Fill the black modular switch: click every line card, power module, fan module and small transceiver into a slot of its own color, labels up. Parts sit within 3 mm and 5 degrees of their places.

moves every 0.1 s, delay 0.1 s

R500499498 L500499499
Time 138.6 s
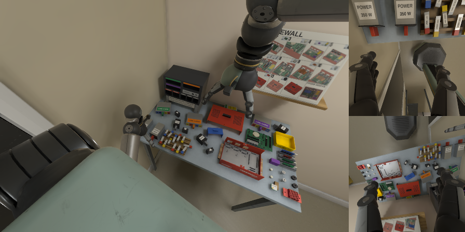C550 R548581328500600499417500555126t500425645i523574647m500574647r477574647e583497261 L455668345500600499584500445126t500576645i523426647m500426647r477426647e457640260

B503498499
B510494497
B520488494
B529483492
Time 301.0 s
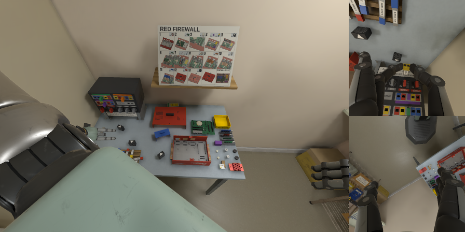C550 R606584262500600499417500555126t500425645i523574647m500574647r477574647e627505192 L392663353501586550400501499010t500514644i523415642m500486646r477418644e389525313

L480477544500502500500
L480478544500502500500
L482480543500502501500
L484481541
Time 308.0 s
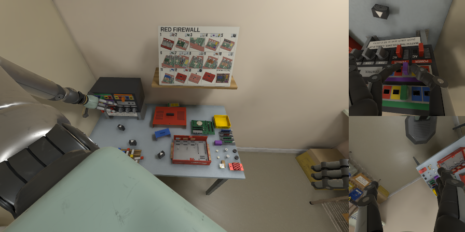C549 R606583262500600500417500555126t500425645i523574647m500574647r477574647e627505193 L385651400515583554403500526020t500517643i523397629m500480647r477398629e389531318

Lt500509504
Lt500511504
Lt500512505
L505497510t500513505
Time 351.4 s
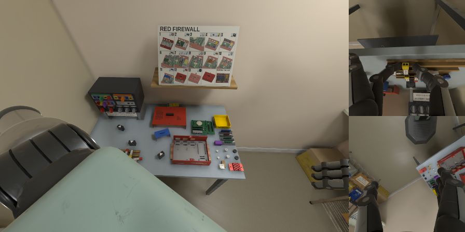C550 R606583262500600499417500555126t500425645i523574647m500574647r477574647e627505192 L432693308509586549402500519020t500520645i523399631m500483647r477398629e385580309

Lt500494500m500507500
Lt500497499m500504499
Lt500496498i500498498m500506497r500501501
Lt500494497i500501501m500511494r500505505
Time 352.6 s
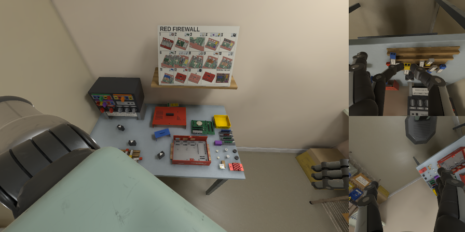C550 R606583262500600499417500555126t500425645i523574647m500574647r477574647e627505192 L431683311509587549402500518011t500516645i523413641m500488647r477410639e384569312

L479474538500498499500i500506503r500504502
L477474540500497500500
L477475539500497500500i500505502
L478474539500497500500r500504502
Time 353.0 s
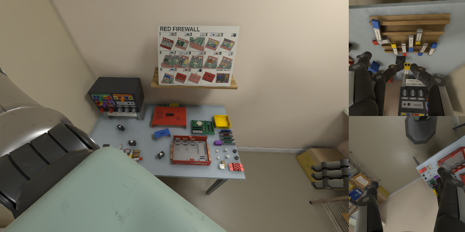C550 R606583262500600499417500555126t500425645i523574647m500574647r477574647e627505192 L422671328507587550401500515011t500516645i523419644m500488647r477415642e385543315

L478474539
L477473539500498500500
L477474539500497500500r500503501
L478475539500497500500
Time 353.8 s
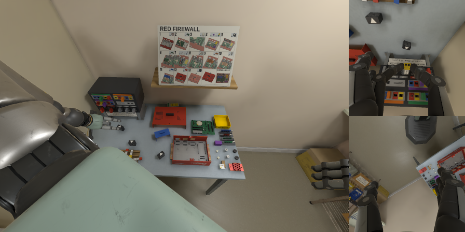C550 R605583262500600499417500555126t500425645i523574647m500574647r477574647e627505191 L401648365503586550400500506011t500516645i523423645m500488647r477421645e395510310

L480476538500498500500
L482478539501498501500
L488485534
L496493526500499500500
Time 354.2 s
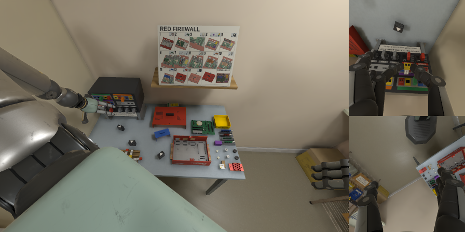C550 R605583262500600499417500555126t500425645i523574647m500574647r477574647e627505191 L393639380501586551400499504011t500516645i523423645m500488647r477421645e396508310

L500498517
L501499507
hold
hold
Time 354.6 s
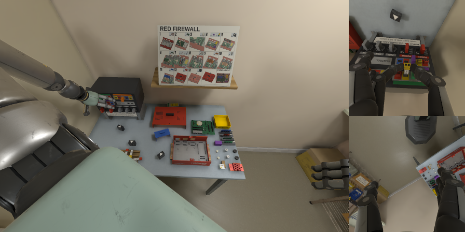C550 R605583262500600499417500555126t500425645i523574647m500574647r477574647e627505191 L392638389501586550400499503011t500516645i523423645m500488647r477421645e396510311

hold
hold
L500499499
hold
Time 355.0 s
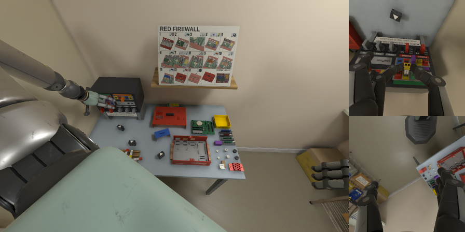C550 R605583262500600499417500555126t500425645i523574647m500574647r477574647e627505191 L392638389501586550400499503011t500516645i523423645m500488647r477421645e396510312

L500498499501501499500
L500498499502501499500
L500498499502501499500
hold
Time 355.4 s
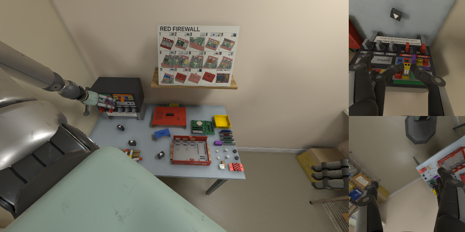C550 R605583262500600499417500555126t500425645i523574647m500574647r477574647e627505191 L392638389502586551400500504011t500516645i523423645m500488647r477421645e396510311

L500498498501500499500
hold
hold
hold
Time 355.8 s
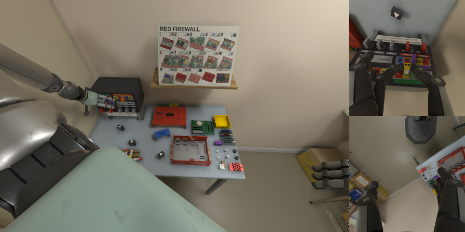C550 R605583262500600499417500555126t500425645i523574647m500574647r477574647e627505191 L392638389503585553400501504011t500516645i523423645m500488647r477421645e395511311

hold
hold
hold
L500498498
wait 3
L500499500
L500499503
L501499504
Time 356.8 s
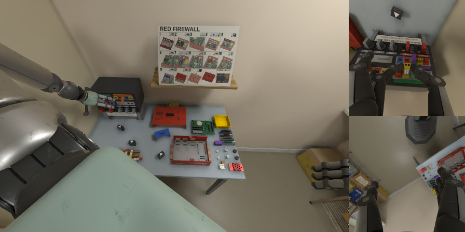C550 R605583262500600499417500555126t500425645i523574647m500574647r477574647e627505191 L392638390503585553400501504011t500516645i523423645m500488647r477421645e395511311

L501498504
hold
L500499499
hold
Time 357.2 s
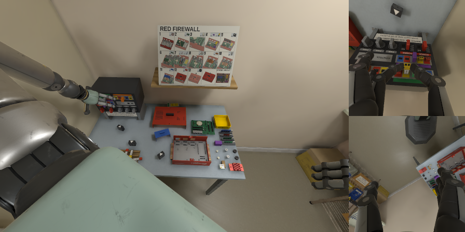C550 R605583262500600499417500555126t500425645i523574647m500574647r477574647e627505191 L392638391503585553400501504011t500516645i523423645m500488647r477421645e395511311

hold
L500498501
L501498504
L501499505m500511496r500501501
L501499505
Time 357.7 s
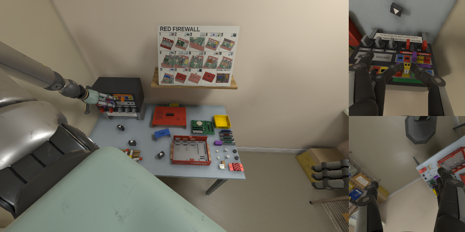C550 R605583262500600499417500555126t500425645i523574647m500574647r477574647e627505191 L392637393503585553400501504011t500516645i523423645m500488647r477421645e395512312

hold
L500498499
hold
hold
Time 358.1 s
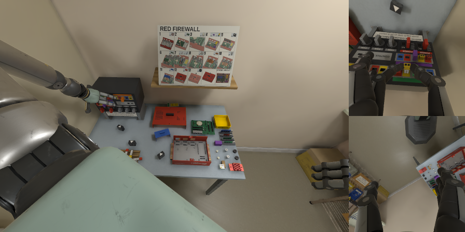C550 R605583262500600499417500555126t500425645i523574647m500574647r477574647e627505191 L392638394503585553400501504011t500515645i523423645m500487647r477422645e395513312

Lt500494498m500508497
Lt500498499m500503499
Lt500501500m500499500
hold
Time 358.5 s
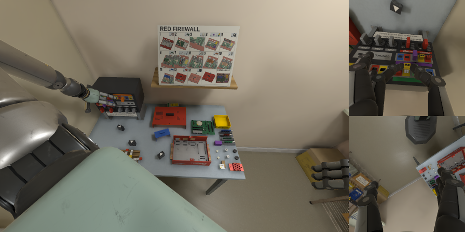C550 R605583262500600499417500555126t500425645i523574647m500574647r477574647e627505191 L392637394503585553400501504012t500516645i523423645m500486647r477422646e395513312

Lt500501500
Lt500501500m500499500
Lt500503500m500497500
Lt500507500i500492496m500493500r500492496
Lt500505500i500486493m500495500r500486492
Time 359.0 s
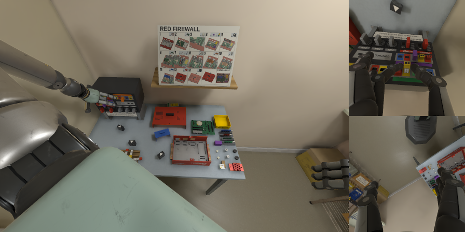C550 R605583262500600499417500555126t500425645i523574647m500574647r477574647e627505191 L392637394503585553400501504019t500519645i523421644m500483647r477421645e395513312

Lt500503500i500482490r500483489
Li500484490r500484489
Li500489491m500500499r500488491
L500499497i500493494r500492494
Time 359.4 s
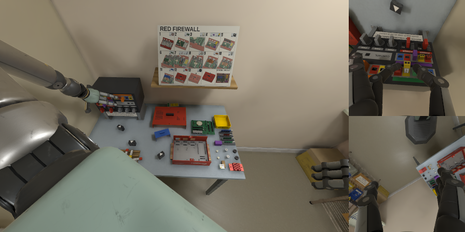C550 R605583262500600499417500555126t500425645i523574647m500574647r477574647e627505191 L392637394503585553400501504025t500522645i523403634m500480647r477404634e395513312

L500499491501504500500
L501499485502508501500i500497498r500498498
L507499484504510501500i500496496
L513500487504511500500
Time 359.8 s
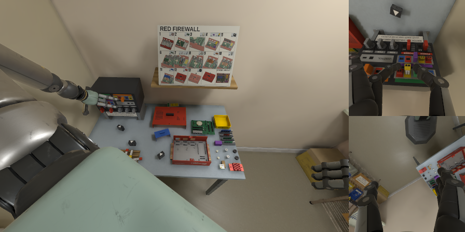C550 R605583262500600499417500555126t500425645i523574647m500574647r477574647e627505191 L392638390507584554401500512025t500522645i523400632m500480646r477399630e395512311

L514500494503509500500r500498498
L510500501502505500500r500497498
L506500509
L503500515r500497497
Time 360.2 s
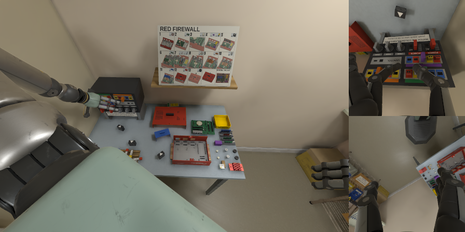C550 R605583262500600499417500555126t500425645i523574647m500574647r477574647e627505191 L397638389512582556402500522025t500522645i523397629m500480646r477400631e394512311

L502499518
L502498524
L503498528t500506502
L505497532t500508503
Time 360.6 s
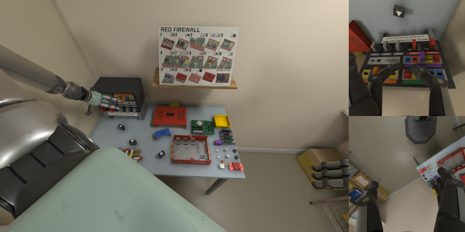C549 R606583263500600500417500555126t500425645i523574647m500574647r477574647e627505194 L397639394511583554402500521018t500515642i523397629m500480646r477398629e394515315

L506498533t500511504e501508508
L503505517t500506503
L504504516t500509504
Lt500511505
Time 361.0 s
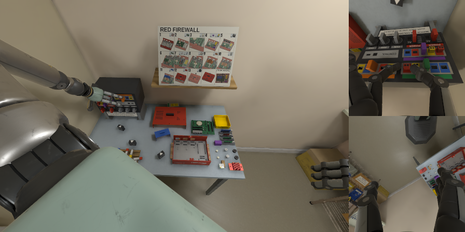C549 R606584263500600500417500555126t500425645i523574647m500574647r477574647e627505194 L397637401511582556402499521019t500516641i523397629m500480646r477398629e394516317

Lt500512506
L503507512t500513506
Lt500514506
Lt500515506
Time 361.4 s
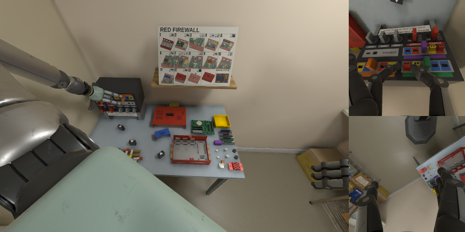C549 R606584263500600500417500555126t500425645i523574647m500574647r477574647e627505194 L397636402511582556402498521019t500517642i523397629m500480646r477398629e394516317

Lt500516506
L502508512500502498500t500517506
Lt500518506
Lt500518506
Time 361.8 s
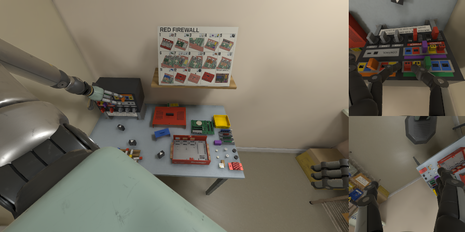C549 R605584263500600500417500555126t500425645i523574647m500574647r477574647e627505194 L397636402511582556402499521020t500518643i523397629m500480646r477398629e394516317

Lt500519506
Lt500520506
L501510511t500520506
L500512501t500520506
L500516487500502498500
L503524470499502498500
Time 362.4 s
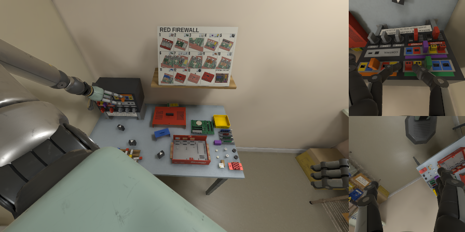C549 R605584263500600500417500555126t500425645i523574647m500574647r477574647e626505194 L398636401511581557402499522024t500521645i523397629m500480646r477398629e394516316

L509530456498502497500t500515503
L516522455499503498500t500496498
L521517450t500488496
L524517450499502500500t500487496
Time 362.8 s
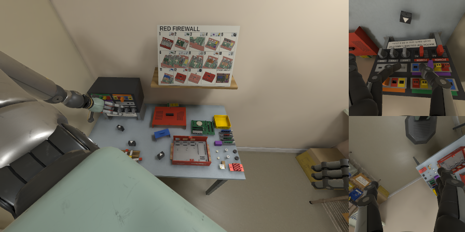C550 R606583262500600499417501555126t500425645i523574647m500574647r477574647e627505190 L403646383515582555403501525039t500536649i523397629m500480646r477398629e393516311

L526519452498503500500t500491497
L526521454
L524521456499502500500e496516507
L523521455498502500500
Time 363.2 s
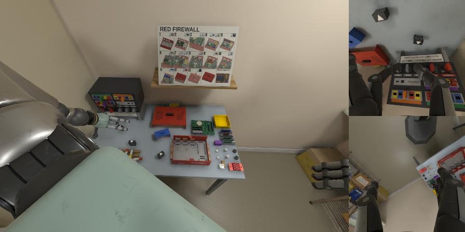C550 R605584262500600499417500555126t500425645i523574647m500574647r477574647e627505192 L415655361516583553404501528026t500524645i523397629m500480646r477398629e391521314

L523521454498502501500t500499500
L524520455499503501500
L525520453
L525521453499502500500
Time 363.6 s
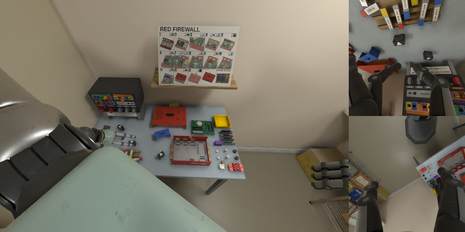C550 R605584262500600499417500555126t500425645i523574647m500574647r477574647e627505191 L424663344517585551405501531025t500523645i523397629m500480646r477398629e389529315

L524521455499502500500
L524521455498503500500
L523521457
L519526465499502501500
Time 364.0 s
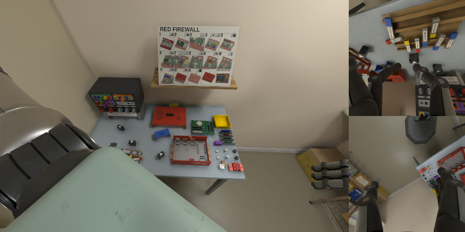C550 R605584262500600499417500555126t500425645i523574647m500574647r477574647e627505192 L434673325519586548406501534025t500523645i523397629m500480646r477398629e385549315

L512530477
L507529488
L502524495
L500514499
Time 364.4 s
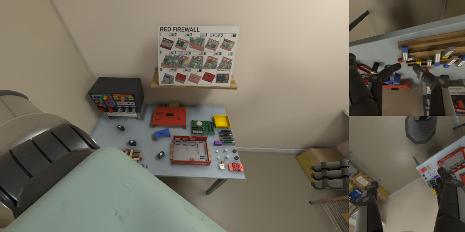C550 R606584262500600499417500555126t500425645i523574647m500574647r477574647e627505192 L440685314519586547407501536025t500522645i523397629m500480646r477398629e384569312

L500506500
L500501499
hold
hold
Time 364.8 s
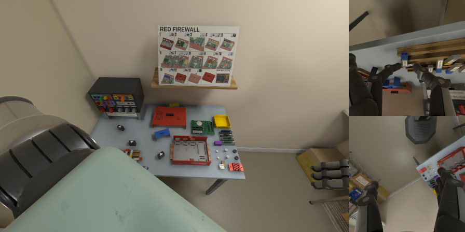C550 R606584262500600499417500555126t500425645i523574647m500574647r477574647e627505192 L440689314519586547407501536025t500522645i523397629m500480646r477398629e385572311

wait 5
L500500500
hold
hold
hold
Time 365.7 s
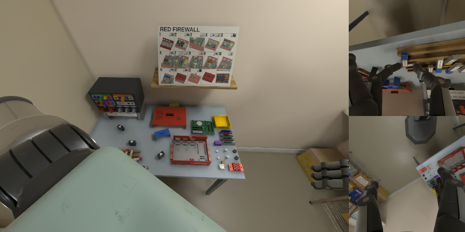C550 R606584262500600499417500555126t500425645i523574647m500574647r477574647e627505192 L440689314519586547407501536025t500522645i523397629m500480646r477398629e385572312

L501499495500497500500
L502500491500494500500
L502502490500494500500
L501505492500496501500
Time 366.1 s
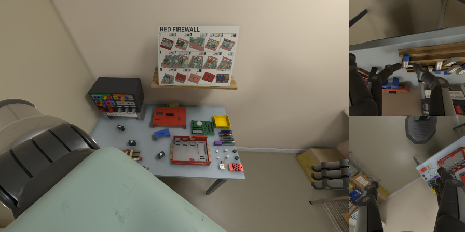C550 R606584262500600499417500555126t500425645i523574647m500574647r477574647e627505192 L441689312516586548405501530025t500522645i523397629m500480646r477398629e385574311

L500508496
L500509499
L500506500
hold
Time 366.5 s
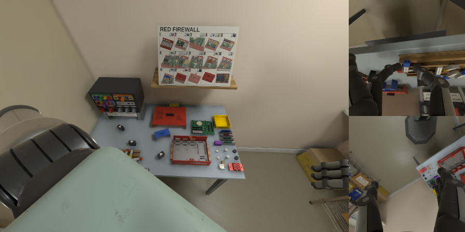C550 R606584262500600499417500555126t500425645i523574647m500574647r477574647e627505192 L441693311514586548404500528025t500522645i523397629m500480646r477398629e385579309

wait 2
L500500498t500496500m500503500
L500501498t500495500m500504500
Lt500495500m500504500
Lt500495500m500504500
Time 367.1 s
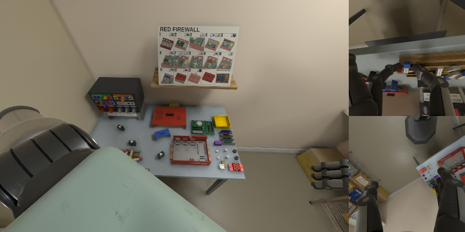C550 R606584262500600499417500555126t500425645i523574647m500574647r477574647e627505192 L441693311514586548404500528022t500521645i523397629m500481646r477398629e385580309

Lt500494499m500505500
Lt500494499
Lt500494499m500504500
Lt500494500m500505500
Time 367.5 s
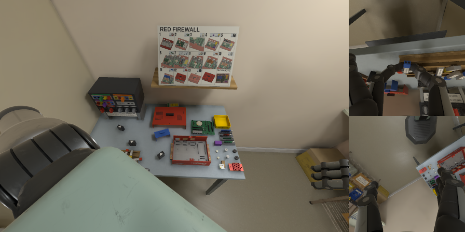C550 R606584262500600499417500555126t500425645i523574647m500574647r477574647e627505192 L441693311514586548404500528014t500517645i523397629m500485646r477398629e385580309

Lt500497499i500501501m500504499r500501501
Lt500495497i500504503m500509496r500505504
L499501498t500495497i500506505r500506505
Lt500493497i500506505m500510496r500506505
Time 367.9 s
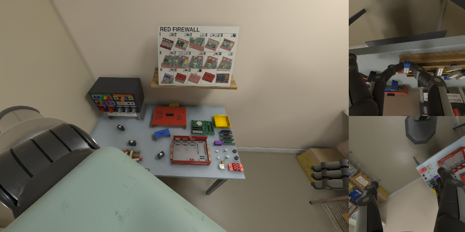C550 R605584262500600499417500555126t500425645i523574647m500574647r477574647e627505192 L441693311514586548404500528011t500515645i523399630m500487646r477400631e385580309

Lt500493498i500506505m500508498r500506505
L500498499i500506505m500509498r500506505
L499487500i500507505r500507505
L498475503t500494498i500507504m500508497r500507504
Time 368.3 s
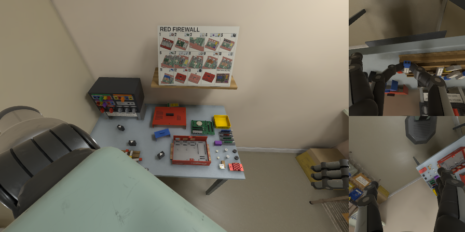C550 R606584262500600499417500555126t500425645i523574647m500574647r477574647e627505192 L441692311514587548404500528011t500515645i523406636m500487647r477407637e385580309

L491469510500499500500t500496499i500506504m500506498r500503502
L483468518500498500500i500503502r500501501
L474471527500497500500i500500501
L469475532500496499500i500498499r500499499
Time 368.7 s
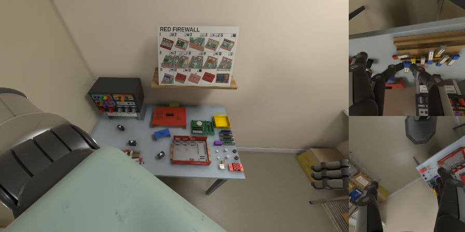C550 R606584262500600499417500555126t500425645i523574647m500574647r477574647e627505192 L436679317513587548404500526011t500515645i523412640m500486647r477411640e384565313

L466476535501496499500r500497497
L467477534501497500500i500497498
L466477534500497500500i500498498r500499499
L467477533500496500500
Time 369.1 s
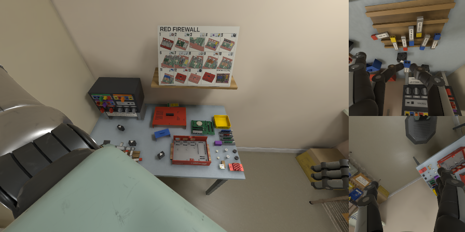C550 R606584262500600499417500555126t500425645i523574647m500574647r477574647e627505192 L421670332511586549402500521011t500515645i523410639m500486647r477409638e386541316

L467477533500496500500
L467477534500496500500
L467477534500496500500
L467476534500497500500
